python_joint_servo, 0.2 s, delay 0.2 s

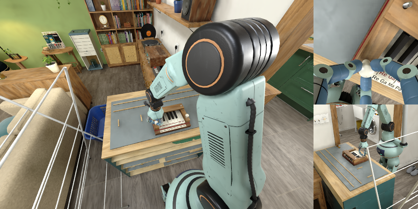R joints -15 21 120 -3 34 106, 402 106 93, 1 0 -100, 1 -100 0, 15, tips 0 -14 145, 13 8 145, -15 9 145. Torso joints 317. Base. Head -14 49. Camera 44 191 687, 64 -16 -75, -25 -97 0
arm.servo_j([-0.259, 0.370, 2.094, -0.044, 0.599, 1.855])
arm.gripper.move(0.015)
arm.move_thumb(0.000, -0.014, 0.145)
arm.move_index(0.013, 0.008, 0.145)
arm.move_middle(-0.015, 0.009, 0.145)
torso.move(0.317)
base.move(0.000, 0.000, 0.000)
head.move(-0.250, 0.851)

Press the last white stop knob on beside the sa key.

arm.servo_j([-0.258, 0.393, 2.095, -0.045, 0.575, 1.856])
arm.gripper.move(0.033)
arm.move_thumb(0.000, 0.017, 0.122)
arm.move_index(-0.026, -0.013, 0.107)
arm.move_middle(0.024, -0.014, 0.107)
